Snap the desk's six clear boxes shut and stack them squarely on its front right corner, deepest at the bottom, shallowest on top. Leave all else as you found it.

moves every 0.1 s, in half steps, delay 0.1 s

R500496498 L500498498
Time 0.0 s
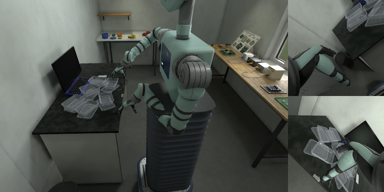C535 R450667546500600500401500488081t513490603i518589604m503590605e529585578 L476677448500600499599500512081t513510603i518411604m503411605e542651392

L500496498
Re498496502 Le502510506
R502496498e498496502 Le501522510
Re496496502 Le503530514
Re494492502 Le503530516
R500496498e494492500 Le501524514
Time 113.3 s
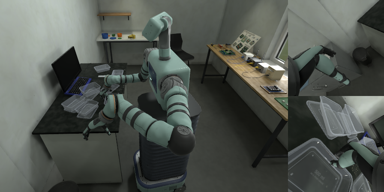C535 R418717538521598504402521493002t512531604i517545605m503545605e500674564 L449647374500600500598500520081t513510603i518411604m503410605e531606332

Ri500510500m500511500
Ri501509500
hold
hold
hold
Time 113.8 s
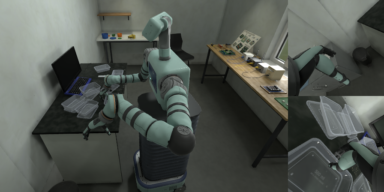C535 R418717538521598504402521493021t512523604i518556605m503557605e500674564 L449647374500600500598500520081t513510603i518411604m503410605e531606332

R500490500
R496480500
R494466500
R492450500
R492450498
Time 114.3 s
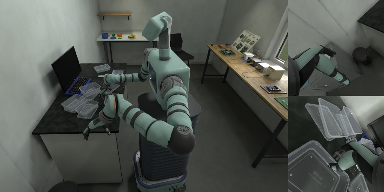C535 R416711538521598504402521493022t512523604i518556605m503557605e497673565 L449647374500600500598500520081t513510603i518411604m503410605e531606332

R494462500
R498476500
hold
hold
hold
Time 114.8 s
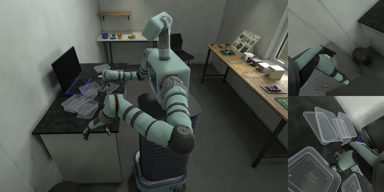C535 R415704537521598504402521493022t512522604i518557605m503557605e495671566 L449647374500600500598500520081t513510603i518411604m503410605e531606332

Rt501498501i500502501m500499500
Rt500492501i499510502m500494497
Rt500481502i497521502m501482481
Rt500473500i496527499m501481467
Rt500474498i496523497m502487463
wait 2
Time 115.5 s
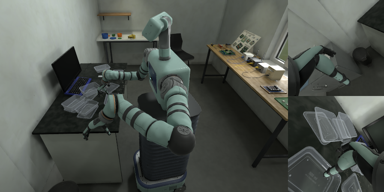C535 R415704537521598504402521493056t512493604i513587605m505537567e495671566 L449647374500600500598500520081t513510603i518411604m503410605e531606332

Rm500500496
hold
hold
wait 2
R503498510498504502500t501505501i500498500
R507500520498508504500t501509499i500493500
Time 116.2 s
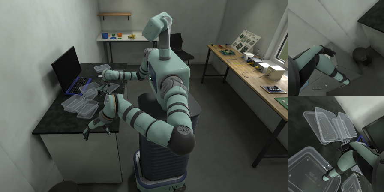C535 R415705538520598503402520494059t512491604i513587604m505537563e496671566 L449647374500600500598500520081t513510603i518411604m503410605e531606332

R512502537498514504500t501513495i500488493
R515504553496522506500t500513488i500489490
R520508565493528510500t500512487i500489486
R523510574493530512500t500511491i500490491
R523510578495532512500t500511496i500489496
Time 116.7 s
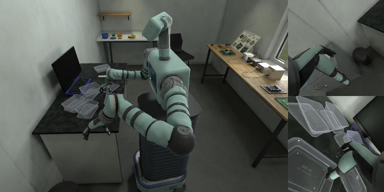C535 R419707553513599494402514514030t513510592i513569592m505537563e507671570 L449647374500600500598500520081t513510603i518411604m503410605e531606332

R523510580495532512500t501510498i501490499
R523512578497532512500t501512499i501488500
R523512578497532512500i501495500
R525510578497532512500i501495500
R525510576499530512500t500503500i500497500
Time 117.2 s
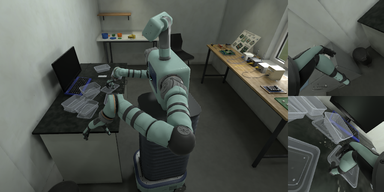C535 R425710575499599488410504543010t514524590i514556592m505537563e520671571 L449647374500600500598500520081t513510603i518411604m503410605e531606332

R522510567499528512500t499494500i500496499m500500499
R517508555499524510500t500496500i500498500m500500499
R512504539501516508500t500501500m501500500
R509502523502510504500t501503499i501497499m500500499
R505500510t500501500i500499500m500500501
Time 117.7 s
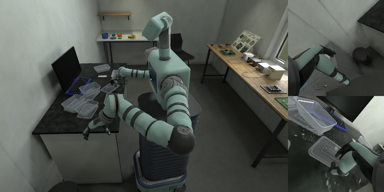C535 R428713588489599489420498560009t514524590i515553592m506536562e526672570 L449647374500600500598500520081t513510603i518411604m503410605e531606332

Rt500500499
R502496500t500501500i499501500m500500501
Ri500501500
Rt500502501
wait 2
R502508500
R502520502
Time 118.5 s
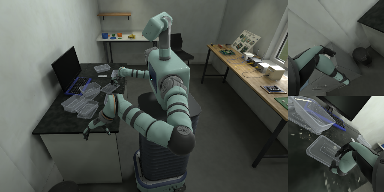C535 R429713588489599489420498560007t514526591i515553591m505536563e526672569 L449647374500600500598500520081t513510603i518411604m503410605e531606332

R502530502
R504534502
R504528502
R502520500
R502510500
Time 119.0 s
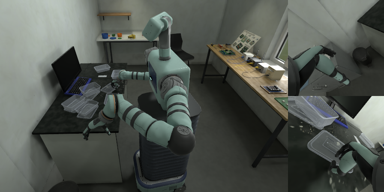C535 R429722589489599489420498560007t514526591i515553591m505536563e525673567 L449647374500600500598500520081t513510603i518411604m503410605e531606332

R502502500
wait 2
Rt500504500i500496501
hold
Ri500495501
Rt500498499i500495500
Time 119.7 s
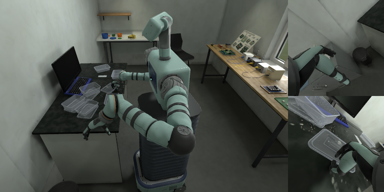C535 R429723589489599489420497560003t514528591i515550592m505536563e525674567 L449647374500600500598500520081t513510603i518411604m503410605e531606332

Ri500495500
Ri501495500
Rt500499500i500499500
Rt500503499i500498499m500500499
Rt501506498i501497498m500500497
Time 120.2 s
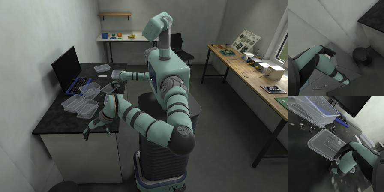C535 R429723589489599489420498560000t514527590i516544591m505536562e525674567 L449647374500600500598500520081t513510603i518411604m503410605e531606332

hold
Rt501505499m500500497
Rm500500497
Rt500504499
Ri500497498m500500497
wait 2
R502498502m500501499
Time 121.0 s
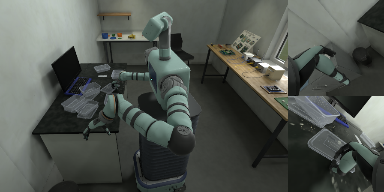C535 R429723589489599489420498560000t514528590i516545591m505537556e525674567 L449647374500600500598500520081t513510603i518411604m503410605e531606332

hold
R506496502
R508494502m500500501
R510488505
R510478505
R508466502
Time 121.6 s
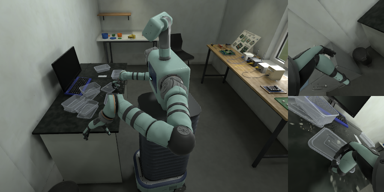C535 R431721590489599489420498560000t514528590i516545591m505537556e527673568 L449647374500600500598500520081t513510603i518411604m503410605e531606332

R508452502
R506434502
R504422498
R505418490500496500500
R507418480500492500500
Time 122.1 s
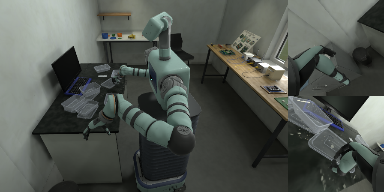C535 R432705589489599489420497560000t514529590i516545591m505537556e529669573 L449647374500600500598500520081t513510603i518411604m503410605e531606332

R512430463498488500500
R515448447498484498500
R518468431500478498500
R523488415498474498500
R526504403498470496500
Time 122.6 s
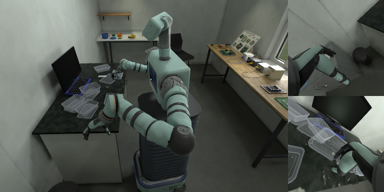C535 R436691575491599488412498547000t514529590i516545591m505537556e533666575 L449647374500600500598500520081t513510603i518411604m503410605e531606332

R526514399498468496500
R526522403498470498500
R526526407498470498500
R523530421498474498500
R518534435498480498500
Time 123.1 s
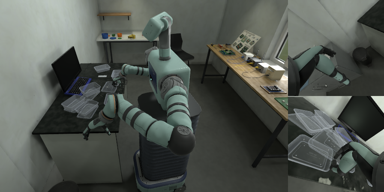C535 R442697549498599487402500520000t514529590i516545591m505537556e536669571 L449647374500600500598500520081t513510603i518411604m503410605e531606332

R513532455498486498500
R508528470498490498500
R505522484
R502514496500498500500e507506488
R502506500
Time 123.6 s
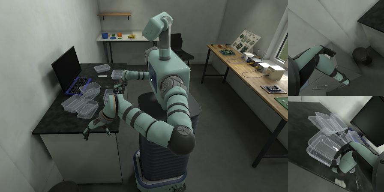C535 R445705539501599486401502511000t514529590i516545591m505537556e537671567 L449647374500600500598500520081t513510603i518411604m503410605e531606332

R502500500
hold
hold
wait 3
R502504502
R500512502
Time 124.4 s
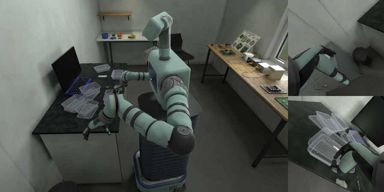C535 R445706539501599486401502510000t514529590i516545591m505537556e538671566 L449647374500600500598500520081t513510603i518411604m503410605e531606332

R500520502500500498500
R500524502
R500522502500498498500
R502518500
R502512500
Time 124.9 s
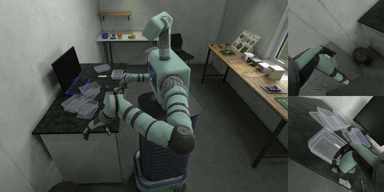C535 R444712540502599486401504509000t514529590i516545591m505537556e537672566 L449647374500600500598500520081t513510603i518411604m503410605e531606332

R502506502
R502502502
hold
R500498500
hold
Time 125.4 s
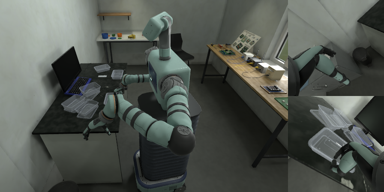C535 R444714540502599486400504509000t514529590i516545591m505537556e537672565 L449647374500600500598500520081t513510603i518411604m503410605e531606332

hold
Rt499495503i500499500
Rt497495504i500499500
Ri500501500
Rt497495503i500501500
Rt498496503
hold
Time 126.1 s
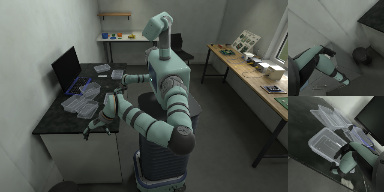C535 R444714540502599486400504509006t511523594i516545591m505537556e537672565 L449647374500600500598500520081t513510603i518411604m503410605e531606332

Rt499497503
Rt499496503
Rt499496502
Rt499497502
Rt499498501
hold
R502498502500500502500
R502498502500500508500t500499501
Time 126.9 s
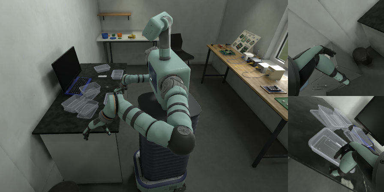C535 R444714540502599486400503509013t509516599i516545591m505537556e538672565 L449647374500600500598500520081t513510603i518411604m503410605e531606332

R502498500501500516500
R504498498501502524500
R504498500502502530500
R504496500502500524500
R502494500501500516500t499499500
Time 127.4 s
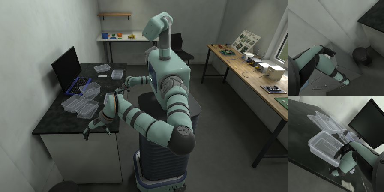C535 R444714540481597488402482510014t509515600i516545591m505537556e547671560 L449647374500600500598500520081t513510603i518411604m503410605e531606332

R498488500
R498482502
R498474502502498496500t499499501
R498466500503498488500t499498501
R496470498505496480500t499498501
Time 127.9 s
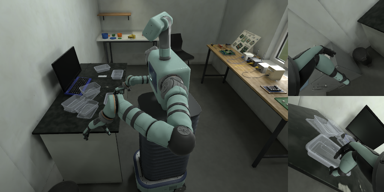C535 R444709540482598489402483509015t508513601i516545591m505537556e545671562 L449647374500600500598500520081t513510603i518411604m503410605e531606332

R494478496508492472500t499498501
R494482496508490466500t499498501
R494482498508490466500
R496482498508490466500t499499501
R496484498508492468500t499499501
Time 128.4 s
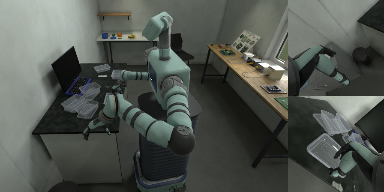C535 R443704539512599496401512500018t507511602i516545591m505537556e528672569 L449647374500600500598500520081t513510603i518411604m503410605e531606332

R496486498508494474500
R498488498505494482500t499499500
Rt499499500
R502496500500500496500
Rt499499500
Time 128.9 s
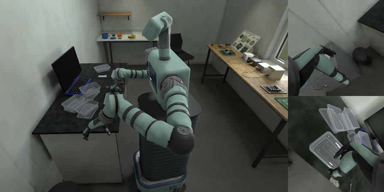C535 R443702538526597501403526497019t505509603i516545591m505537556e518671572 L449647374500600500598500520081t513510603i518411604m503410605e531606332

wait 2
Rt501497501i499504505m500499503
Rt503492502i499518513m499501520
Rt504487502i500534514m498516540
Rt507484500i501536508m498543544
Ri503525501m499547530
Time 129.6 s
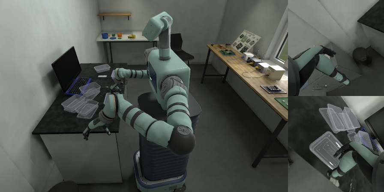C535 R443702538526596501404526497043t508499605i515569606m504541585e518671572 L449647374500600500598500520081t513510603i518411604m503410605e531606332

hold
Rt501497499i502506498m500517501
Ri501504499m500510500
Rm500507500
hold
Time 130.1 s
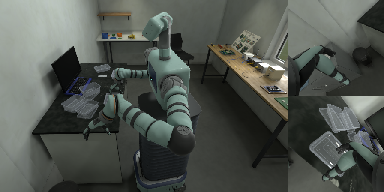C535 R443702538526596501404526497081t513490603i518589604m503587605e518671572 L449647374500600500598500520081t513510603i518411604m503410605e531606332

hold
R500512502
R500526502
R502530502
R502524500
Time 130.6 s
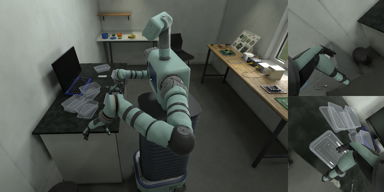C535 R442706539527596500404527497081t512490603i518589604m503589605e519672571 L449647374500600500598500520081t513510603i518411604m503410605e531606332

R502520500
R504524502
R506524502
R504522502m501503502
R504514502
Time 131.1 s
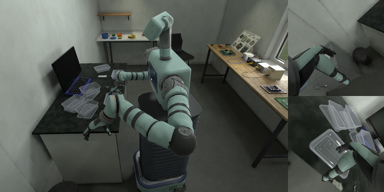C535 R442709538523597501403523498081t512490603i518589604m503588603e521672570 L450647374500600500598500520081t513510603i518411604m503410605e531606332

R504502502m501504503
R504486502m501503502
R502472502m501503502
R502474502m500501500
Rm500499499
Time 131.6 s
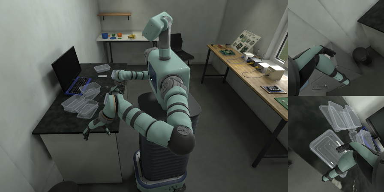C535 R442705539526597501403526497081t512490603i518589604m504591606e519671571 L449647374500600500598500520081t513510603i518411604m503410605e531606332

hold
R502496500
Rt500505502i500498501m500498500
R496494504500498500500t500512501i500493501m500493500
R490488507500494502500t500516501i500488501m500488500
